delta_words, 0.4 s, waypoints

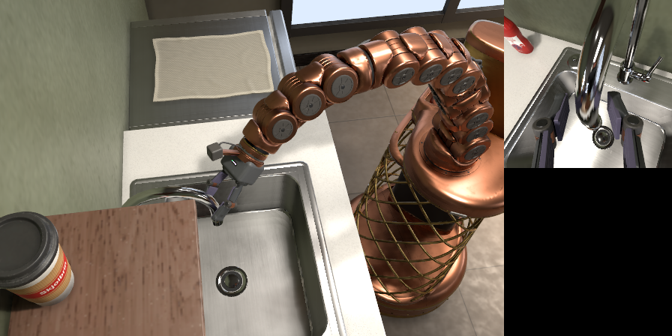R -92 903 503, -58 64 -50, -57 12 81, 43. Camera 2089, -1 83 55, 100 1 0

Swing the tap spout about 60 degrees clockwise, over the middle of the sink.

R right 5 up 3 away 4 open 40
